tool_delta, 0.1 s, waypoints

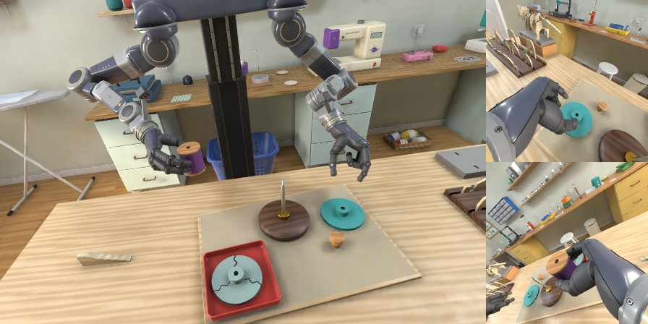R -166 330 514, 92 34 -19, -20 0 -98, 46, tips 16 16 124, 24 77 125, 6 77 125, -10 43 56, -22 41 51. L 228 426 520, -32 73 -61, -88 1 47, 31, tips 16 -15 124, 15 -79 125, 6 -44 74, -10 -40 66, -21 -40 59. Base. Camera 542, -6 57 82, 99 11 0

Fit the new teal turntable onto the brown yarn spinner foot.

R500500500500500501486t503544484i497477494m500478492r500500500l500500500 L469495516500500499501i500500500m500500500r500500499l500500499 B500500500
